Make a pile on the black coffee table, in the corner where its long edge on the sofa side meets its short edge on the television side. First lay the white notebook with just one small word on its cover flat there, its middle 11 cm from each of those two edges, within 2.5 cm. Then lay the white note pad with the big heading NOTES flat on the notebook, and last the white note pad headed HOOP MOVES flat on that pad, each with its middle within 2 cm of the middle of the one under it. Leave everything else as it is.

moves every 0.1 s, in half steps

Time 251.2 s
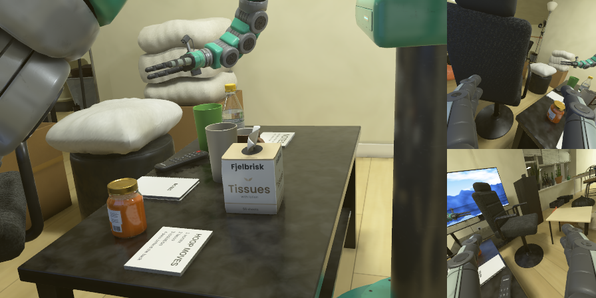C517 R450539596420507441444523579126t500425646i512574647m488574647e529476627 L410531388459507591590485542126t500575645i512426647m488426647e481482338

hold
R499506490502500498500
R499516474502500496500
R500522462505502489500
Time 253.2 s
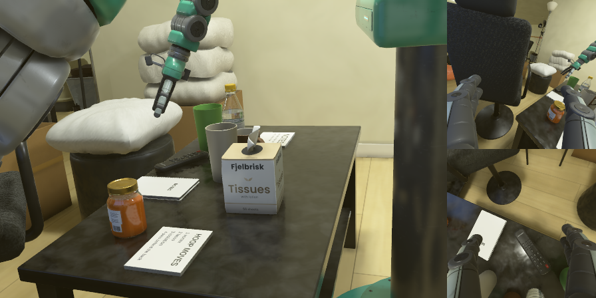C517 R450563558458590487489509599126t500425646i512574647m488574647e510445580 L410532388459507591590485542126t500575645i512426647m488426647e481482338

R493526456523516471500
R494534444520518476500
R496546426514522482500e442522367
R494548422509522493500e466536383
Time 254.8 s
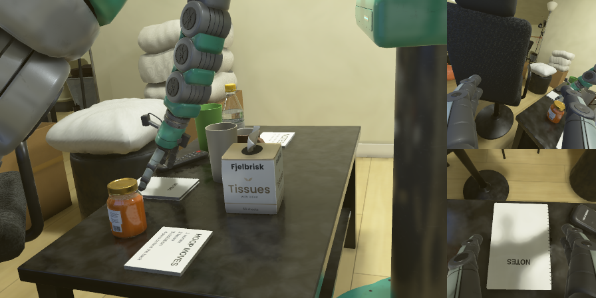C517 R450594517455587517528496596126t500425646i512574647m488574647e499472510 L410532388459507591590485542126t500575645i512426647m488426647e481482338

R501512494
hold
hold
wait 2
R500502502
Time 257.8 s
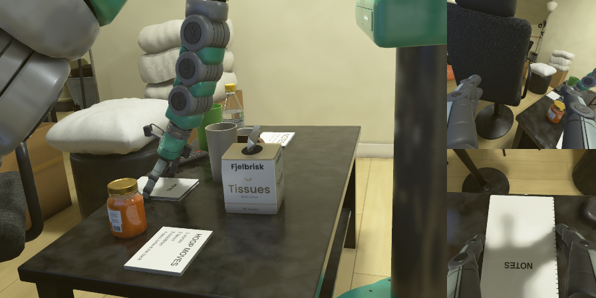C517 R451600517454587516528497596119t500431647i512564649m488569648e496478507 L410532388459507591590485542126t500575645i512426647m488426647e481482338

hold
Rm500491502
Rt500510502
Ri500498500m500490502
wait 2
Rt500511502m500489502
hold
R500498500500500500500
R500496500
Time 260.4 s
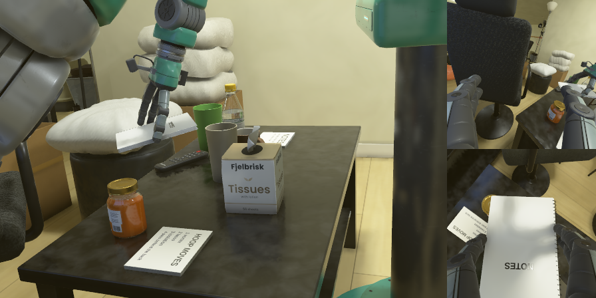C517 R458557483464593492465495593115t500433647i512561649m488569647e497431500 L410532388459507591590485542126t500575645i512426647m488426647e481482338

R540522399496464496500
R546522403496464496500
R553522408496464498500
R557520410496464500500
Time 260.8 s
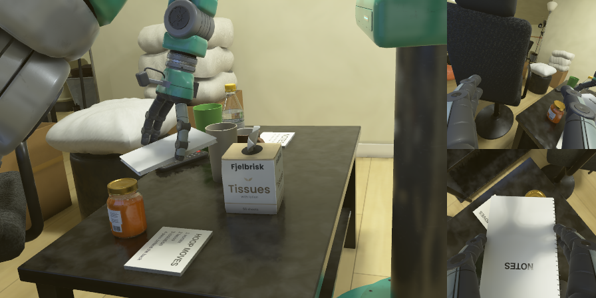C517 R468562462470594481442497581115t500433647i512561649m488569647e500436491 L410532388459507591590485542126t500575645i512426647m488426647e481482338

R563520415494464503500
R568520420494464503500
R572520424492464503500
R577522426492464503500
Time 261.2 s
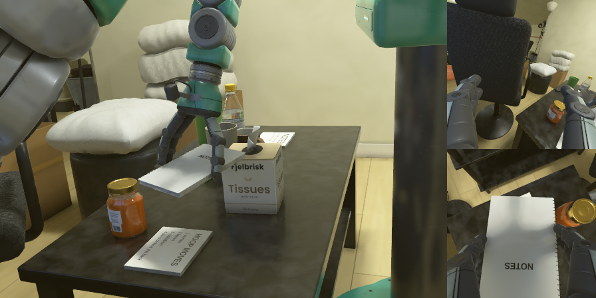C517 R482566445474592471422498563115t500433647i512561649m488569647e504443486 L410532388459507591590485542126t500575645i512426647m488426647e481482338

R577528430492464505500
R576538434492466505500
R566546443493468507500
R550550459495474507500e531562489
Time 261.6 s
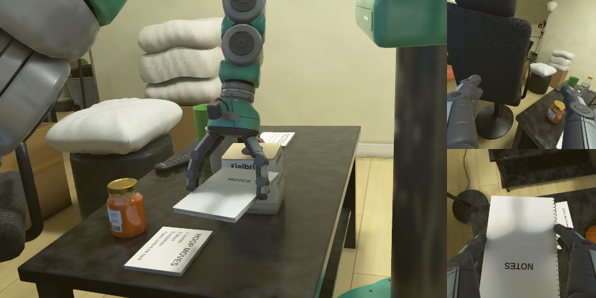C517 R497574430480590461409498542115t500433647i512561649m488569647e511454484 L410532388459507591590485542126t500575645i512426647m488426647e481482338

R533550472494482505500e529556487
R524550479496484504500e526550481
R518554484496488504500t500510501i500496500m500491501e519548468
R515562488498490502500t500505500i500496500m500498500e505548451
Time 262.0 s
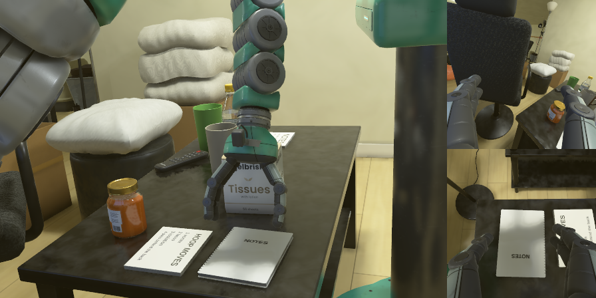C517 R503585425482588456405496531097t500443649i512559649m488556649e516465479 L410532388459507591590485542126t500575645i512426647m488426647e481482338

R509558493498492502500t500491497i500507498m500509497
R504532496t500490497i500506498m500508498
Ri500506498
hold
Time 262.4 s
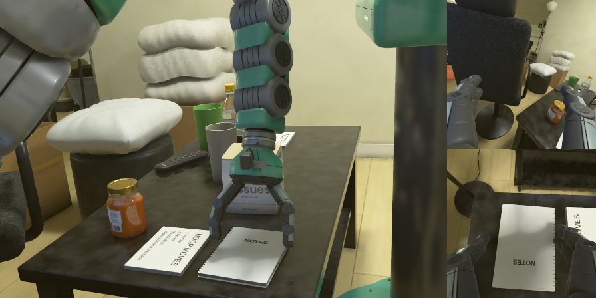C517 R505593424483587455404495527110t500436646i512563647m488563647e516471472 L410532388459507591590485542126t500575645i512426647m488426647e481482338

R500500500500500500500m500501499 L500500500
R497494506500502500500t500494500i500506500m500506500
R491486511502504500500t500491501i500511500m500511500e494486515
R487494511502506498500e488490503
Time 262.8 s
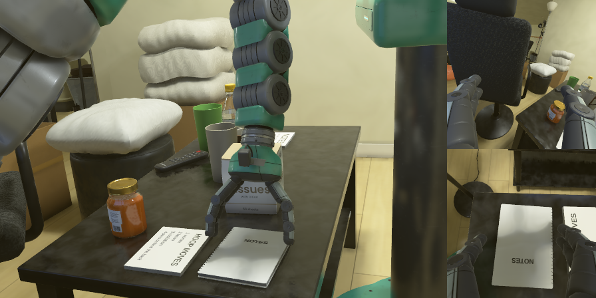C517 R504591425482588455404495529122t500430646i512569647m488569647e515469474 L410532388459507591590485542126t500575645i512426647m488426647e481482338

R487512513502508498500t500495500i500505500e489506493
R491522511 L500500500
R496520504
R498512500
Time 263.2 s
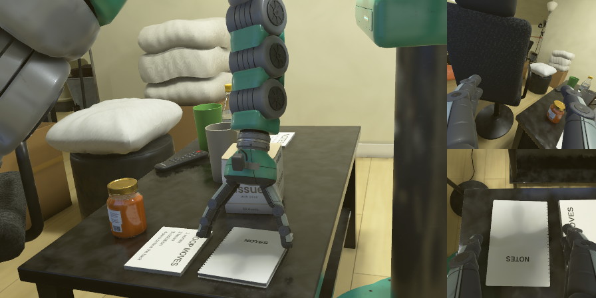C517 R502595427481588457405496532126t500425646i512574647m488575647e513471472 L410532388459507591590485542126t500575645i512426647m488426647e481482338

hold
hold
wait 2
R502502500
R504506498
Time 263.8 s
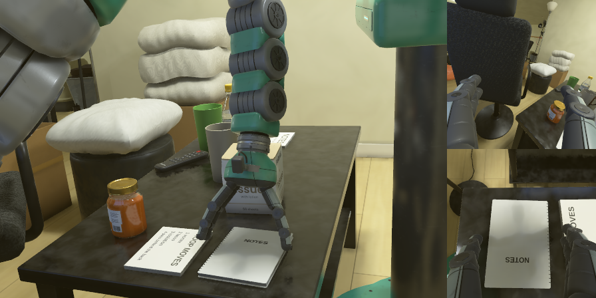C517 R502595427481588457405496532126t500425646i512574647m488575647e514472471 L410532388459507591590485542126t500575645i512426647m488426647e481482338

R504510496
R504512496
R502512498
R502512500
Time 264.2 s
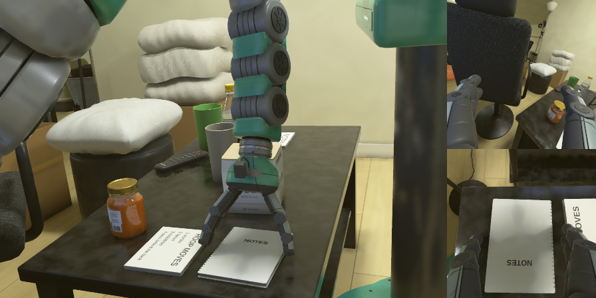C517 R502597426481588456405496532126t500425646i512574647m488575647e514474469 L410532388459507591590485542126t500575645i512426647m488426647e481482338

R500512500
R500512500
R500510500
R500510500
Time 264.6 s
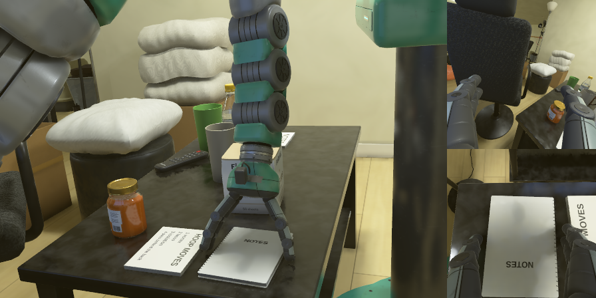C517 R503600426481588457405496532126t500425646i512574647m488575647e514476467 L410532388459507591590485542126t500575645i512426647m488426647e481482338

R498510500
R498512498
R500500500
Rt500501500m500499500
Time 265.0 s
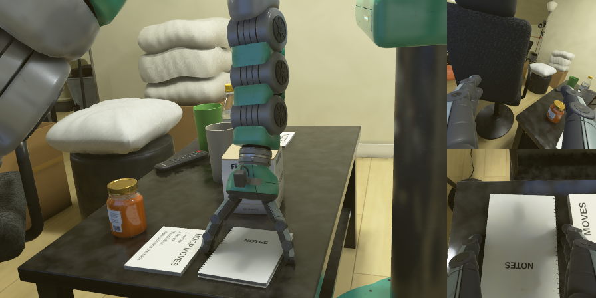C517 R503601427482588456405497532126t500425646i512574647m488575647e514477467 L410532388459507591590485542126t500575645i512426647m488426647e481482338

hold
hold
hold
hold
R500500498500500500500t500504500i500496500m500497500
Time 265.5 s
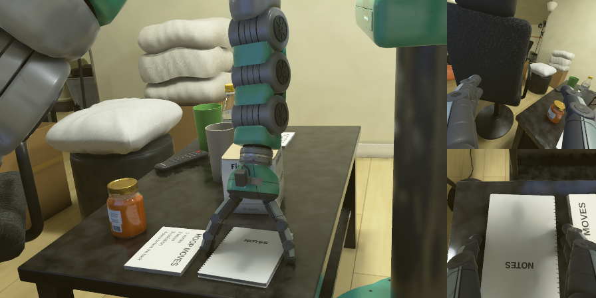C517 R503601427482588457405496532126t500425645i512574647m488574647e514477467 L410532388459507591590485542126t500575645i512426647m488426647e481482338

Rt500510500i500491500m500491500
Rt500506501i500498500m500499500
Rt500506503i500497502m500496502
R498502500t500508504i500496502m500494503
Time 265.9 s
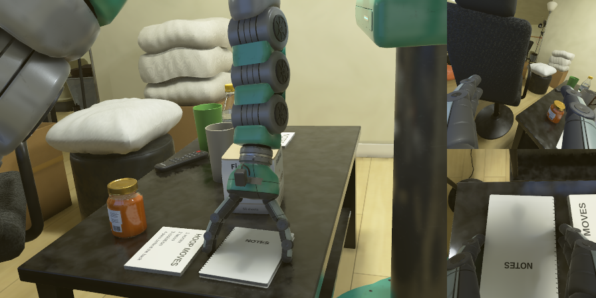C517 R503601426482588456405497532122t500430646i512569648m488570648e514477467 L410532388459507591590485542126t500575645i512426647m488426647e481482338

Rt500512503i500491502m500490502
hold
hold
R498502500t500511502m500491502
Rm500490502
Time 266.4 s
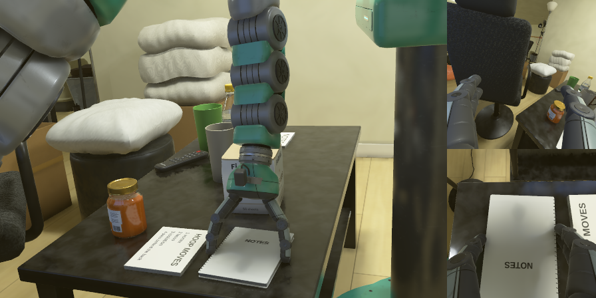C517 R503600426482588456405497532116t500432647i512562649m488569647e514476467 L410532388459507591590485542126t500575645i512426647m488426647e481482338

Rt500511502i500498500m500489502
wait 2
R500496500
R500490500t500512502i500497500m500488502
R500476498
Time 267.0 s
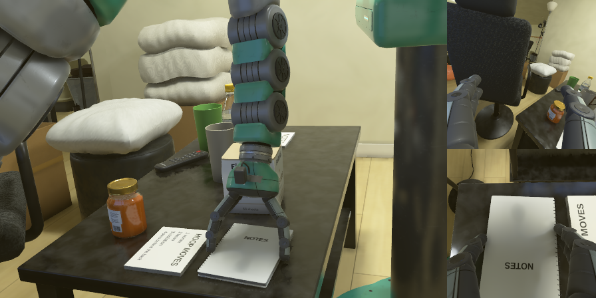C517 R502599426482588456405496532115t500434647i512561649m488569646e514476467 L410532388459507591590485542126t500575645i512426647m488426647e481482338

R502464496m500486503
R509464491502496500500
R513478489502492500500
R509502489500492500500
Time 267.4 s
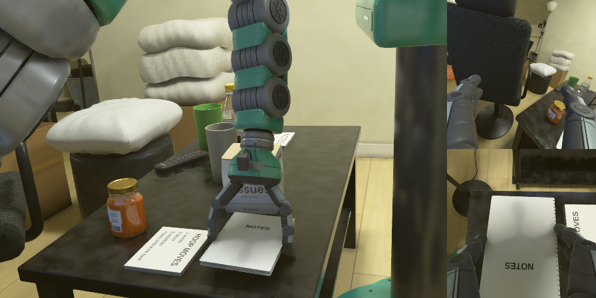C517 R504593425483588456404496529115t500434646i512561648m488569646e514470470 L410532388459507591590485542126t500575645i512426647m488426647e481482338

R505524493
R504530498
R502526500
R500520502
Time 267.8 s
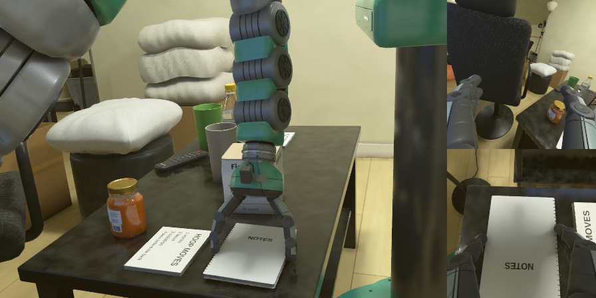C517 R505599424484588456404496528115t500434646i512561648m488569646e514475465 L410532388459507591590485542126t500575645i512426647m488426647e481482338

R500514500m500484503
hold
hold
R498500500500500502500
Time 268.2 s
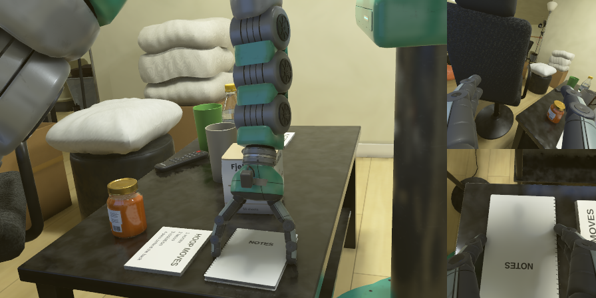C517 R505600424484588456404496528115t500433646i512561648m488569646e515476464 L410532388459507591590485542126t500575645i512426647m488426647e481482338

hold
hold
R500502498t500508502i500499501m500489503
Rt500503501i500499500m500496501
Rt500499500i500501500m500501500
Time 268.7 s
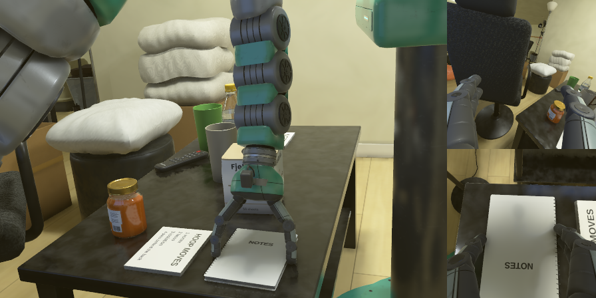C517 R505600424484588456404496528115t500433646i512561648m488569646e515476464 L410532388459507591590485542126t500575645i512426647m488426647e481482338

R498498500t500499500i500502500m500501500
R498490500t500498500i500503500m500502500
R498478502t500498500i500503500m500502500
R501464510t500494500i500507500m500504500
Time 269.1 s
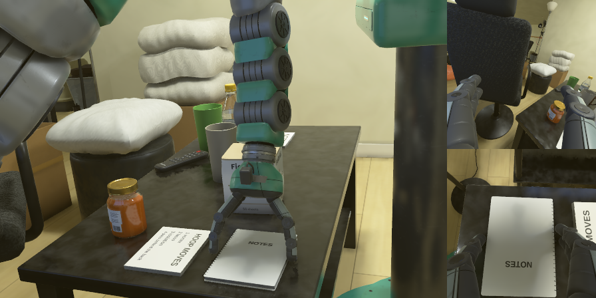C517 R504598424483588456404495528121t500430646i512564648m488572646e514474466 L410532388459507591590485542126t500575645i512426647m488426647e481482338

R504450522i500508499
R509434529i500507499m500501501
R510420533i500504499
R506410542500500500500i500503499
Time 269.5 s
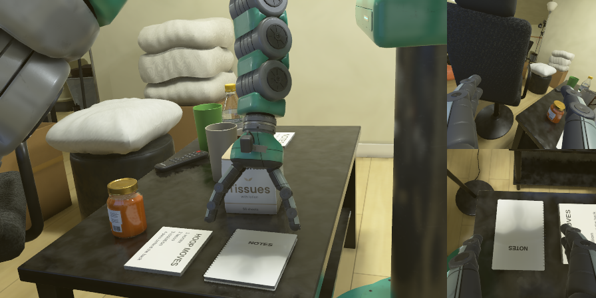C517 R505585429482588456404495528126t500425646i512572647m488575646e511463479 L410532388459507591590485542126t500575645i512426647m488426647e481482338

R505402548498500502500
R500406558 L500500500
R495410565498502502500
R492418575
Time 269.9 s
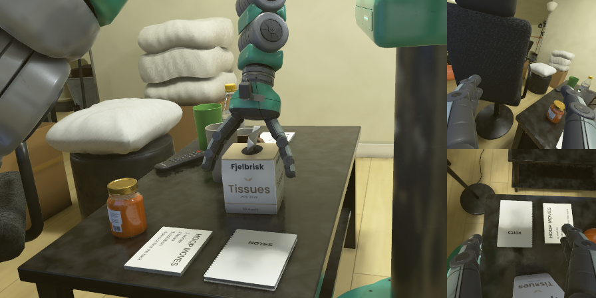C517 R506565441480587455405493529126t500425646i512574647m488574647e508445493 L410532388459507591590485542126t500575645i512426647m488426647e481482338

R486426582500502500500 L500500500
R479436591
R474448595500500502500
R472462601498500502500
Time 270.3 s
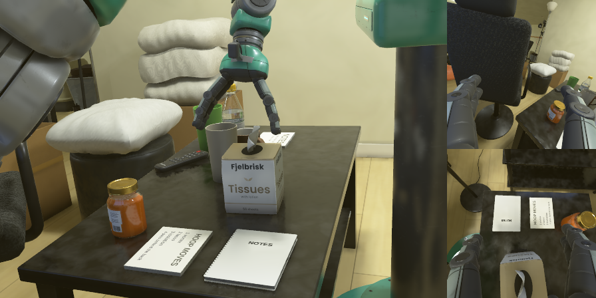C517 R503552456478587455405492530126t500425646i512574647m488574647e507432513 L410532388459507591590485542126t500575645i512426647m488426647e481482338

R467470604498502502500
R461480607500502502500
R459488607500502502500
R461490607
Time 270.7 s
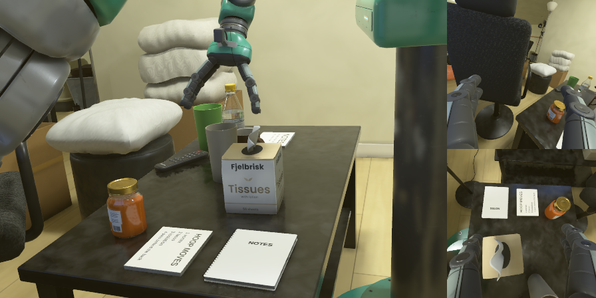C517 R495546481476585454406490531126t500425646i512574647m488574647e508429540 L410532388459507591590485542126t500575645i512426647m488426647e481482338

R463490606500502500500
R471490608
R483490608502502498500
R497488609506502497500
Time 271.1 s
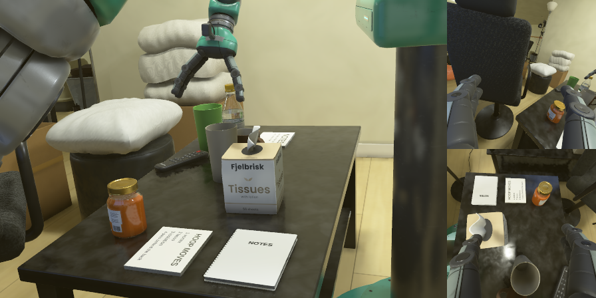C517 R489543504475585454406490533126t500425646i512574647m488574647e513428565 L410532388459507591590485542126t500575645i512426647m488426647e481482338

R507488608508500495500
R519488607509500493500
R531488603511500493500
R543488600513502493500
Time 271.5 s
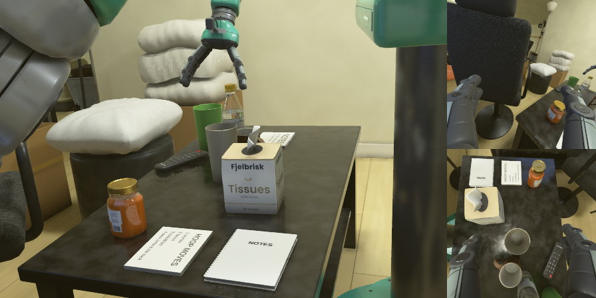C517 R492541527478589459406491532126t500425646i512574647m488574647e522423581 L410532388459507591590485542126t500575645i512426647m488426647e481482338

R552488595513502493500
R562490590515500490500
R565490586515500490500
R565492586515502490500
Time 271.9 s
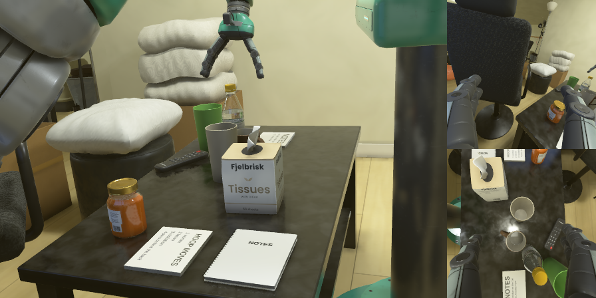C517 R503539544482593467406493532126t500425646i512574647m488574647e531415588 L410532388459507591590485542126t500575645i512426647m488426647e481482338

R565496588515502492500
R565506588515500492500
R563518588513500491500
R557536585513502491500
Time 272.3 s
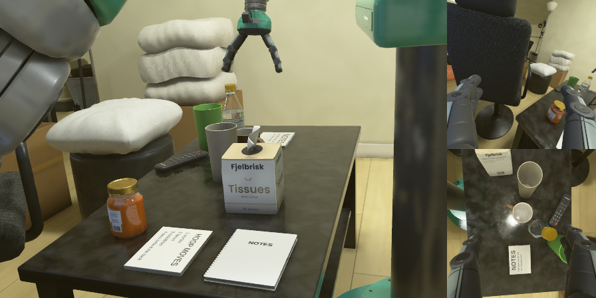C517 R519540565486596477406495533126t500425646i512574647m488574647e539412595 L410532388459507591590485542126t500575645i512426647m488426647e481482338

R551552581515502490500
R540566574515502492500
R531576569515502492500
R522588560515500490500
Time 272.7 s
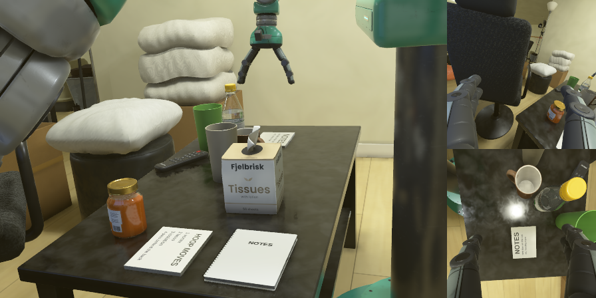C517 R528553581492599486406497534126t500425646i512574647m488574647e535422601 L410532388459507591590485542126t500575645i512426647m488426647e481482338

R512594555517500492500
R509600547517502492500
R509600543515502494500
R504600542512500497500e446606480
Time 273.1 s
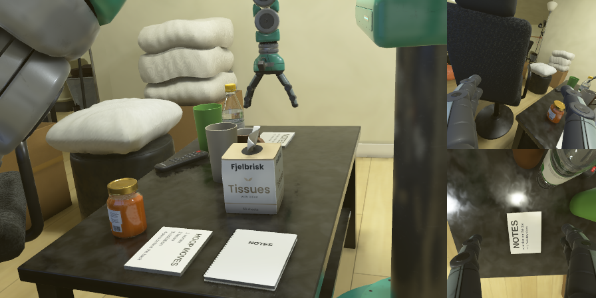C517 R531571591497600494406499534126t500425646i512574647m488574647e523442600 L410532388459507591590485542126t500575645i512426647m488426647e481482338

R504598540510500497500e458604486
R502588534508500499500e475592495
R501574528
R500556522
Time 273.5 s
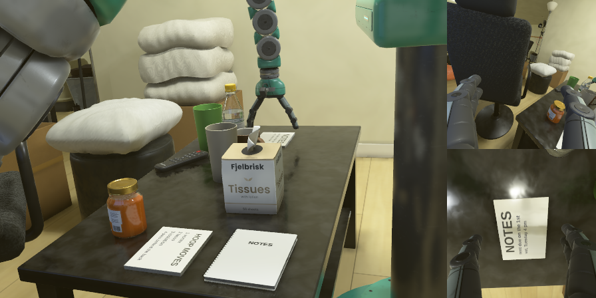C517 R532592601499600499406500534126t500425646i512574647m488574647e519461602 L410532388459507591590485542126t500575645i512426647m488426647e481482338

R501540514
R499522508
R498508502502500500500
R498502500
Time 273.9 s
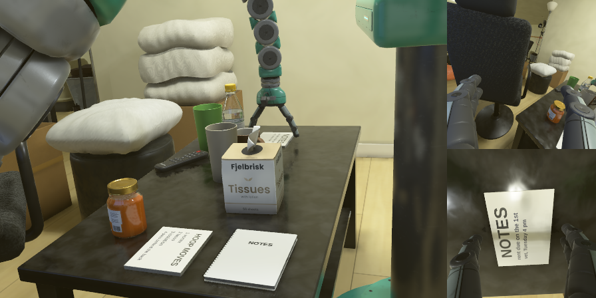C517 R532598603499600500406499534126t500425646i512574647m488574647e519466603 L410531388459507591590485542126t500575645i512426647m488426647e481482338

hold
hold
R500500500
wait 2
R500502500t500505500i500495500m500495500
R502506498
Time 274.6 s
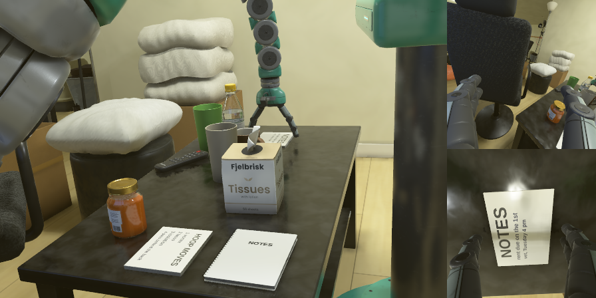C517 R532598603499600500406499534126t500426646i512573647m488573647e518466603 L410532388459507591590485542126t500575645i512426647m488426647e481482338

R502510496
R502510498t500501500
R500512500t500505501i500496501m500496501
R500512500t500499500i500499500m500499500
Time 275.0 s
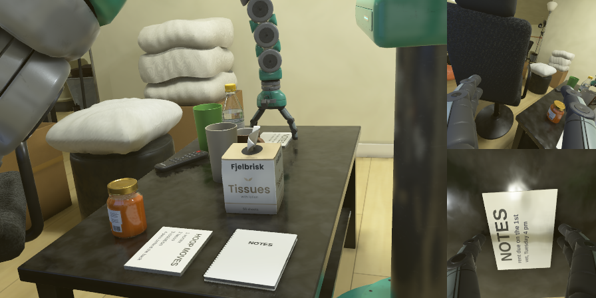C517 R532600602499600500406499534121t500431646i512568647m488568647e518469603 L410532388459507591590485542126t500575645i512426647m488426647e481482338

R500512500t500504501i500496501m500496501
R500510500t500498499i500502499m500502499
R500500500m500502499
Rt500499499
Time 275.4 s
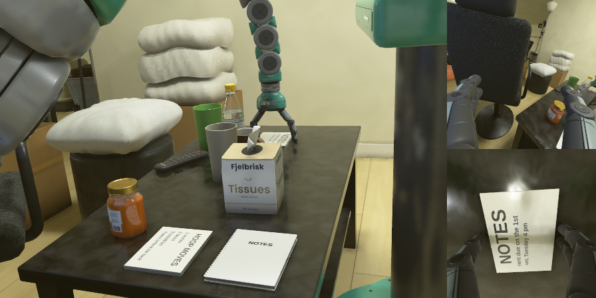C517 R532601602500600500406499534121t500431646i512568647m488568647e518470603 L410532388459507591590485542126t500575645i512426647m488426647e481482338

hold
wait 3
Rt500503500i500498500m500498500
Rt500508500i500492500m500492500
Rt500509501i500495501m500495501
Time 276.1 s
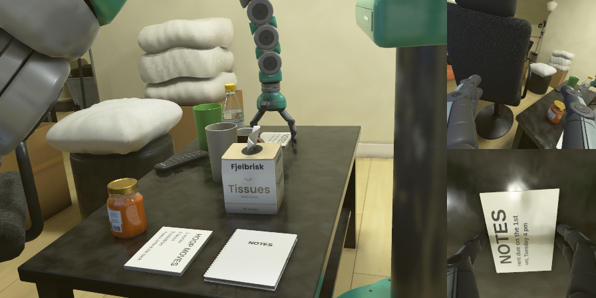C517 R532601602499600500406499534112t500434645i512564647m488564647e518470603 L410532388459507591590485542126t500575645i512426647m488426647e481482338

Rt500504501
Rt500507502i500495501m500496501
Rt500510502i500493501m500493501
hold
Rt500510501i500494501m500494501
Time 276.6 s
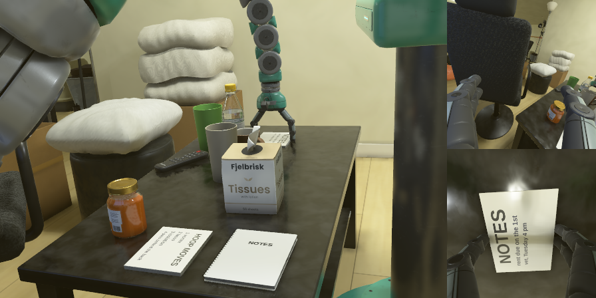C517 R532601602500600500406500534106t500438646i512561647m488561647e518470603 L410531388459507591590485542126t500575645i512426647m488426647e481482338

Rt500510501i500493501m500494501
Rt500510501m500493501
hold
R500500500
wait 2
R500496500
R500488500
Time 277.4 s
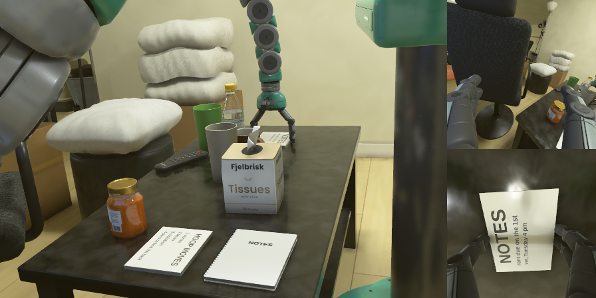C517 R532600602499600500406499534106t500438646i512561647m488561647e518469603 L410532388459507591590485542126t500575645i512426647m488426647e481482338

R500474500
R500458500
R500438500
R500420500
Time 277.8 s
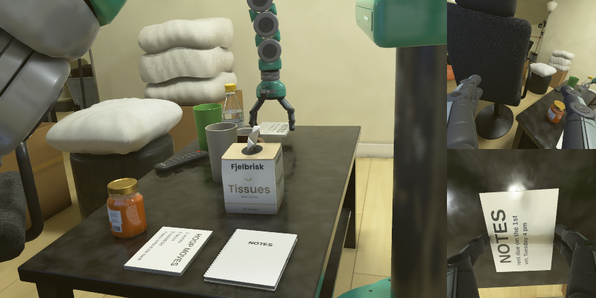C517 R532590602499600501406499534106t500438646i512561647m488561647e519461602 L410532388459507591590485542126t500575645i512426647m488426647e481482338

R500406500
R500398498
R496392498
R497392494
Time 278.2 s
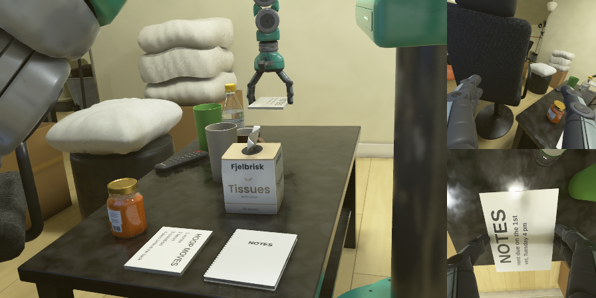C517 R532568602499600501406499534106t500438646i512561647m488561647e524438602 L410532388459507591590485542126t500575645i512426647m488426647e481482338

R496396484
R489398475
R483406457
R477418438
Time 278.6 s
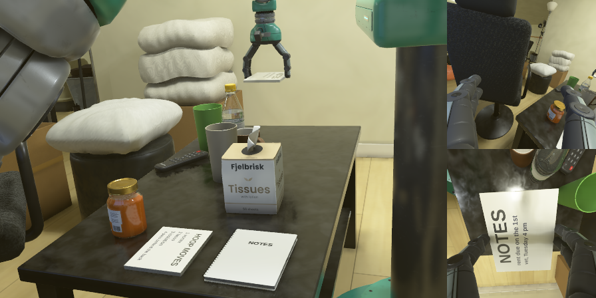C517 R529547595498600501406498534106t500438646i512561647m488561647e531416595 L410532388459507591590485542126t500575645i512426647m488426647e481482338

R474438420
R466458409
R462476403
R461490399
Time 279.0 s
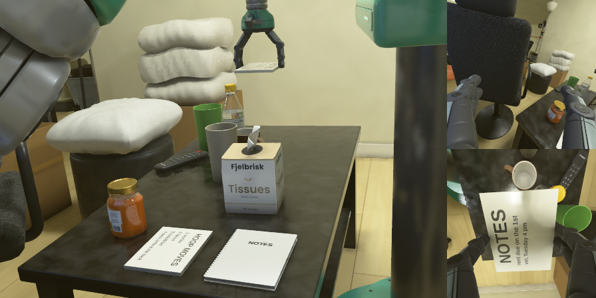C517 R523539576499600501406499534106t500438646i512561647m488561647e527406577 L410532388459507591590485542126t500575645i512426647m488426647e481482338

R463500397
R463504395
R463506395
R463506395
